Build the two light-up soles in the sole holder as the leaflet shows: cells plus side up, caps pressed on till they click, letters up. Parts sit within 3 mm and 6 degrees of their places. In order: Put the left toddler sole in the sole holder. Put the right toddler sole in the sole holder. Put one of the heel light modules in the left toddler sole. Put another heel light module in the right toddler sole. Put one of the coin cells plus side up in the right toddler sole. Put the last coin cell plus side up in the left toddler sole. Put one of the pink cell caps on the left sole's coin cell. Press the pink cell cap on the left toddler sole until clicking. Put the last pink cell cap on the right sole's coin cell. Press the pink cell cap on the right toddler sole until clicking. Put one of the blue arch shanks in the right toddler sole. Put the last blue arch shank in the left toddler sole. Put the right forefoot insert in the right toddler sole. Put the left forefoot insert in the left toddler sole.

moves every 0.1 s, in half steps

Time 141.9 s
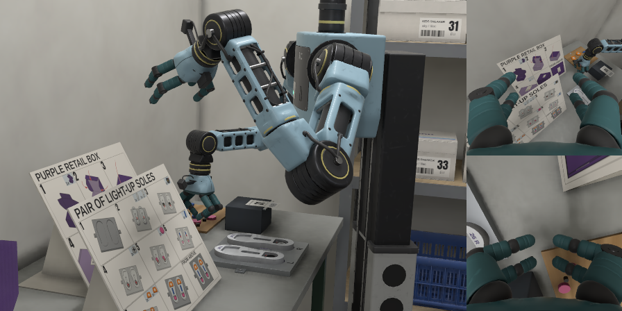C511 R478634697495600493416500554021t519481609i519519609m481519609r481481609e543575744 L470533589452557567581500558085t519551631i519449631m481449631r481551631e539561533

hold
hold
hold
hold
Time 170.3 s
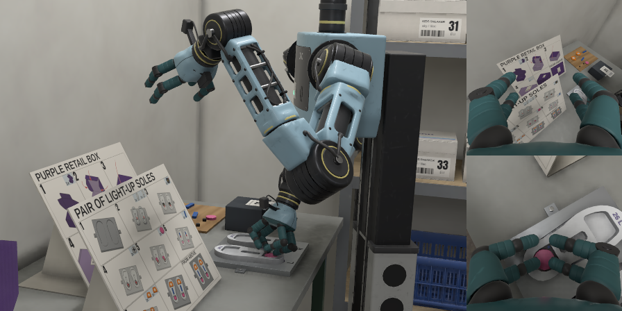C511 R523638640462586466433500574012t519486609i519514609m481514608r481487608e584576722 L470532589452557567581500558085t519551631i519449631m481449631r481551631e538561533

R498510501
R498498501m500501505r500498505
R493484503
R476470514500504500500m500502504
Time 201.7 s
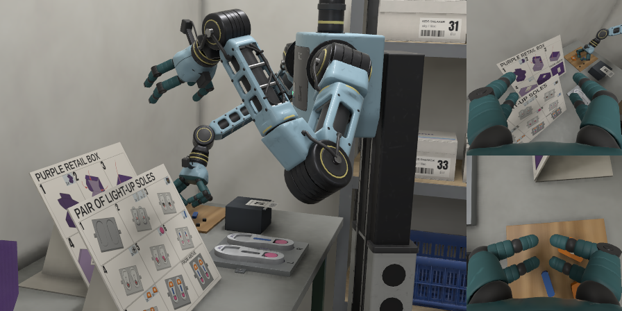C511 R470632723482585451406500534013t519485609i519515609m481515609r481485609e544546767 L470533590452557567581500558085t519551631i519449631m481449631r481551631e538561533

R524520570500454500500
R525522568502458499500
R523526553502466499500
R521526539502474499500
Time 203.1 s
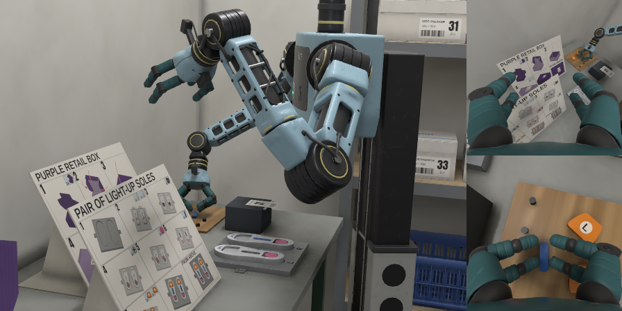C511 R475640736496585448400500507013t519485609i519515609m481515609r481485609e542553763 L470533590452557567581500558085t519551631i519449631m481449631r481551631e538561533

R502512499
Rr500505500
Rt500505500i500495500m500495500r500505500
Rt500505500i500495500m500495500r500505500
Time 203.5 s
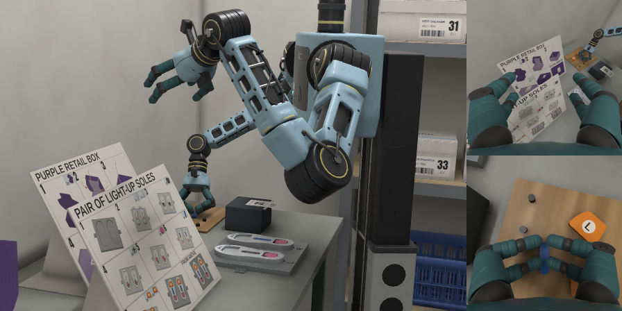C511 R475641736497586449400500507003t519491609i519510609m481510609r481490609e542554763 L470533590452557567581500558085t519551631i519449631m481449631r481551631e538561533

Ri500495500m500499500r500500499
R502502499t500499500i500500499m500499499r500502499
Rt500500499i500499498m500497497r500503497
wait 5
R503496501
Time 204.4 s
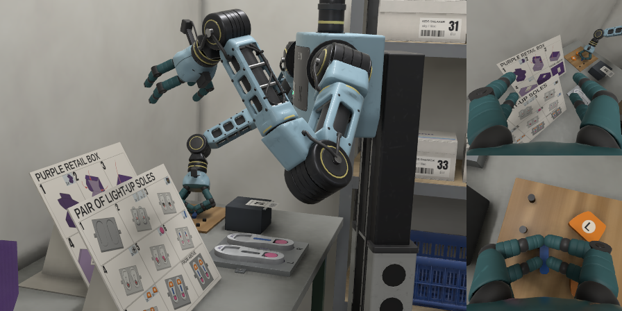C511 R475641736497586449400500507000t519493608i519507608m481510609r481490609e542554763 L470533590452557567581500558085t519551631i519449631m481449631r481551631e538561533

R503490501
R502482499
R502476499
R501480497
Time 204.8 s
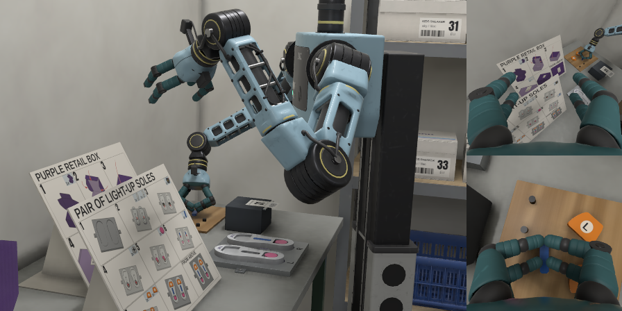C511 R475639736497586449400500507000t519493608i519507608m481510609r481490609e542552764 L470533590452557567581500558085t519551631i519449631m481449631r481551631e538561533

R502488499
hold
hold
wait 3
R504498498
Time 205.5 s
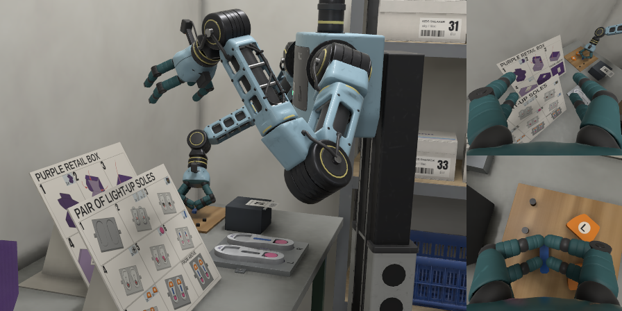C511 R475638736497586449400500507000t519493608i519507608m481510609r481490609e542551764 L470533590452557567581500558085t519551631i519449631m481449631r481551631e538561533

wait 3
R502498499
hold
R502492499t500501499i500498498m500495497r500505497
R503476496t500502498i500496497m500494496r500507496
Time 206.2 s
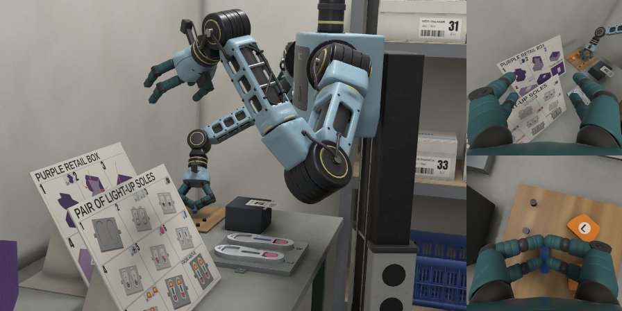C511 R475638735497586449400500507000t519493608i519507608m481510609r481490609e542551764 L470533590452557567581500558085t519551631i519449631m481449631r481551631e538561533

R506456490500496500500
R514430473500488500500t500501500i500499500m500497498r500504498
R525420450500478500500t500500501r500503498
R537434420498466501500
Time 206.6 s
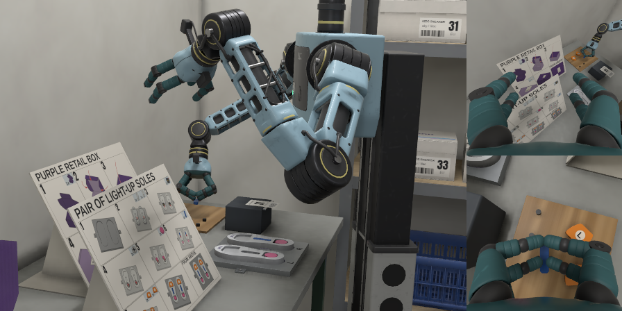C511 R477628732499586449400500502000t519493608i519507608m481510609r481490610e543542768 L470533590452557567581500558085t519551631i519449631m481449631r481551631e538561533

R550458399498458501500
R555478388497454499500
R556490385499452498500
R555496383499450498500
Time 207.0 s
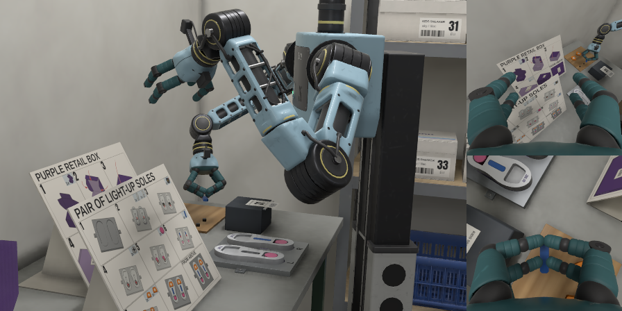C511 R485623715512586451403500477000t519493609i519507608m481510609r481490610e542542768 L470533590452557567581500558085t519551631i519449631m481449631r481551631e538561533

R555498383498450501500
R555498383498452501500
R553498384498452501500
R555498383500452500500
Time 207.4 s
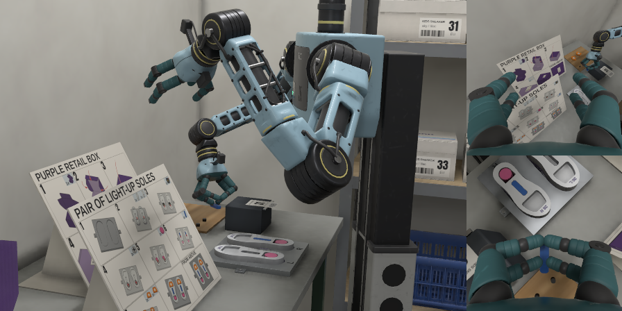C511 R495623695525586455413500451000t519493609i519507608m481510609r481490610e540553763 L470533590452557567581500558085t519551631i519449631m481449631r481551631e538561533

R555498383500452500500
R555498383500452500500
R553498384500452500500
R554498386500452500500
